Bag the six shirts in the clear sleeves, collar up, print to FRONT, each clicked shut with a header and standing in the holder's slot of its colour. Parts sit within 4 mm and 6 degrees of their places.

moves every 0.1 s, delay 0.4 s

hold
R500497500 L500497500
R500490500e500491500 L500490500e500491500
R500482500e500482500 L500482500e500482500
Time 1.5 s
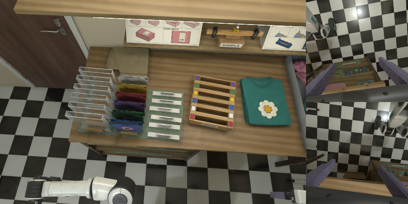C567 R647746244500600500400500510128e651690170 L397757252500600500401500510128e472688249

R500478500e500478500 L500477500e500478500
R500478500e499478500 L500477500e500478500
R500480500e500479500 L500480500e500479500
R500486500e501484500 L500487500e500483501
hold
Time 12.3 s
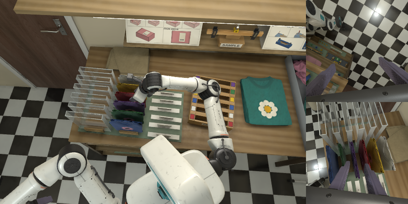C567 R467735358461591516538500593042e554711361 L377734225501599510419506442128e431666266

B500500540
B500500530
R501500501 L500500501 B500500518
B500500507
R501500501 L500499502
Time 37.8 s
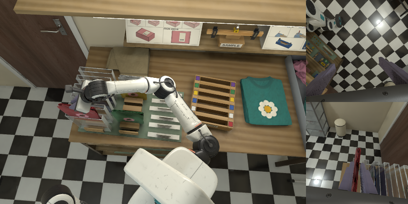C567 R405722342435576508511500599018e513706358 L387734186498600510438506422128e428667243

R500523500
R500511500
R500503499500500499513
hold
R500499500
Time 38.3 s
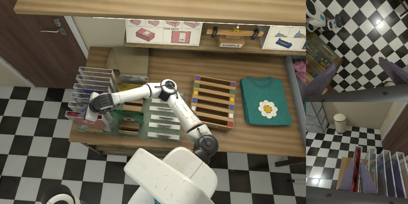C567 R405747342436576507511500599018e516718361 L387734186498600510438506422128e428667243

hold
hold
hold
hold
hold
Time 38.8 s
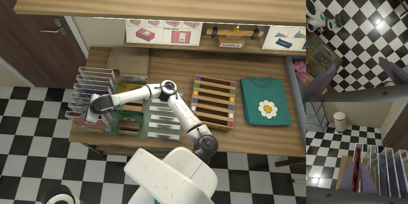C567 R405748342436577507511500599028e516718361 L387734186498600510438506422128e428667243

R505496499
R511491499500500501500
R523487502500500504500
R534487505501500508511
R541491509501500512500
R545495512501499515500
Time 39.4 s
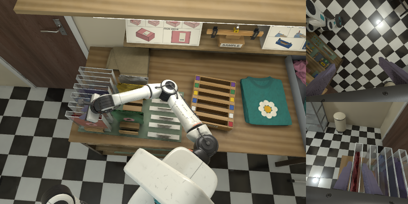C567 R408746341435576507511500599031e517718362 L386734186498600510438506422128e428667243

R547497513501499517500
R547497513501500517500
R544497511502500516500
R539497510502500514500
R528498507501499510500
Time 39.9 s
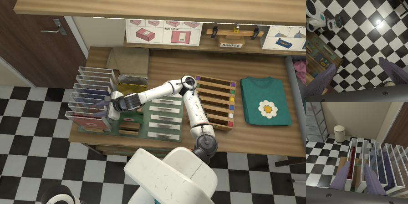C567 R430742346419558509511500599042e549725370 L387734186498600510438506422128e428667243

R517499504500499506500
R508499502500500503500
hold
hold
hold
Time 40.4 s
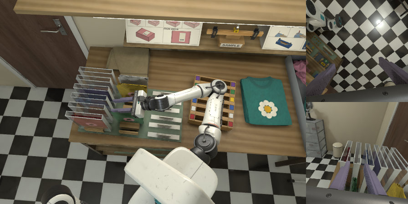C567 R448740351408538510511500599042e581727366 L387734186498600510438506422128e428667243

hold
R506508500
R513516500
R518524499
R520530498
R517528498
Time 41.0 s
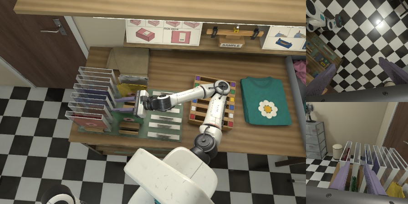C567 R451742351408537510511500599042e584727365 L386734186498600510438506422128e428667243

R511521498
R505511500
R501504500
hold
R500500500500500499460
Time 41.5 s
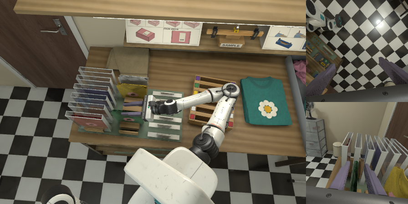C567 R459755350408537510511500599042e594725360 L387734186498600510438506422128e428667243

R500500500500500500460
R500500500500500500460
hold
R500499500500500500480
hold
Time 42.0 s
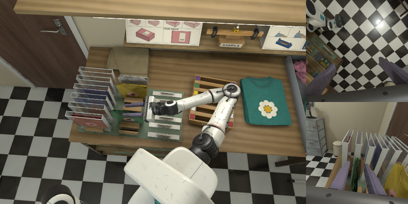C567 R459756350408537510511500599042e594725359 L387734186498600510438506422128e428667243

R500500500
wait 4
R500493500
R500484500
R500470500
R499458500e497488502
R500450500500501501500e497486503
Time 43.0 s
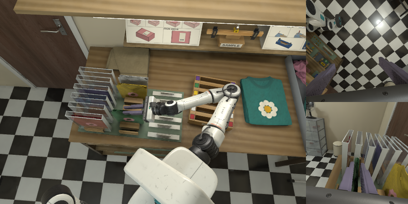C567 R459755350408538510511500599018e595725359 L387734186498600510438506422128e428667243

R501447500
R501447500
R501446500
R501447500
R501447499
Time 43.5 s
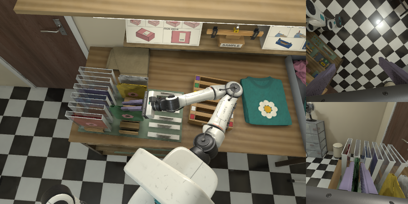C567 R459735350408538511512500599018e593719361 L387735186498600510438506422128e428667243

R500447500
R498450503
R488463511
R477477521e472491507
R468490530
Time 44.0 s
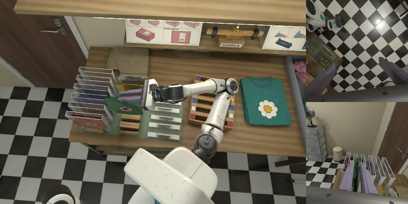C567 R460705350408538511512500599018e583715366 L387734186498600510438506422128e428667243

R463497535
R461501537
R461502537
R461501536
R461501536
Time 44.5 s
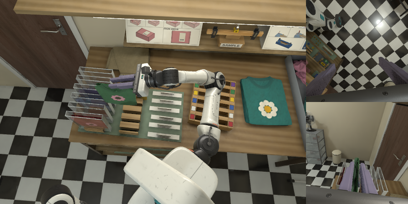C567 R447691362408537510511500599018e566712370 L387734186498600510438506422128e428666243

R461501537
R462500537
R463500535
R467500531
R476500523
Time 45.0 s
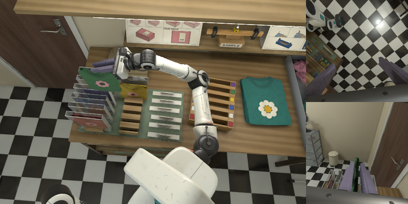C567 R427692380408538510511501599018e547712371 L387734186498600510438506422128e428666243

R486500515501501500500
R494499508
hold
hold
hold
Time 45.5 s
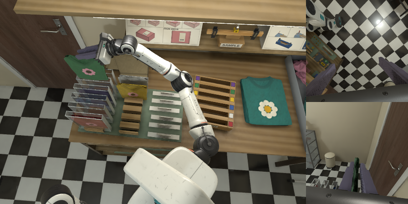C567 R410692396408538510511500599018e530708367 L386734186498600509438506422128e428666243

R500503500500499500500
R500507499
R500512499
R500518500
R501531501499500500500
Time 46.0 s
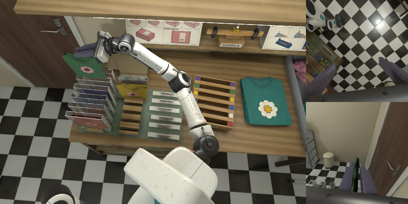C567 R410692397408538511511500599018e530708367 L387734186498600510438506422128e428666243

R501541500
R500549500
R500553500
R500554500
R500554500
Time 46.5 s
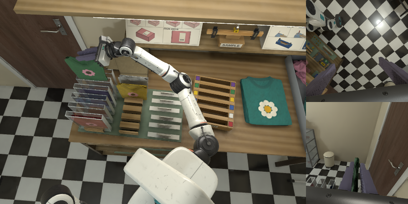C567 R410706397408537510511500599018e534717368 L387734186498600510438506422128e428666243

R500552500
R500548500
R500536499
R500524499
R501511500
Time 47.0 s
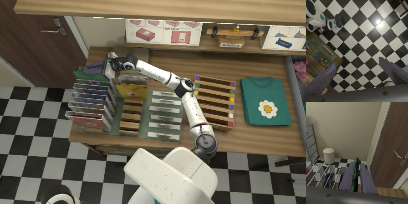C567 R409736398408537510511500599018e540732368 L387734186498600510438506422128e428666243

R500503500500500500513
hold
hold
hold
hold
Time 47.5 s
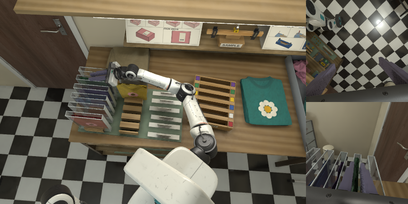C567 R410748397408537510511500599018e542737367 L387734186498600510438506422128e428666243

hold
R505496499
R511492499
R522488498500500501500
R534487497500500501511
